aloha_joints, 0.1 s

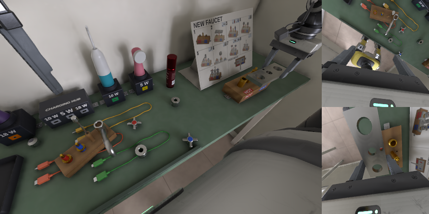R joints 87 106 -81 88 -89 96 -105, 255 -619 174, -1 1 -100, 100 -4 -1, 60. L joints 128 30 -81 117 -48 98 -67, 261 70 358, 0 0 -100, 34 -94 0, 110. Torso joints 476. Base. Head -30 50. Camera 106 -39 462, 55 -32 -77, -51 -86 0
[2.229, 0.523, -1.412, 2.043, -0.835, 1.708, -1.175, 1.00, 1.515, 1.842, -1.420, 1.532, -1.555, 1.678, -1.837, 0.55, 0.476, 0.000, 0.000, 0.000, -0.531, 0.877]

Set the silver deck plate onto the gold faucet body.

[2.228, 0.522, -1.412, 2.043, -0.835, 1.709, -1.176, 1.00, 1.504, 1.784, -1.338, 1.307, -1.599, 1.741, -2.025, 0.46, 0.476, 0.000, 0.000, 0.000, -0.532, 0.877]
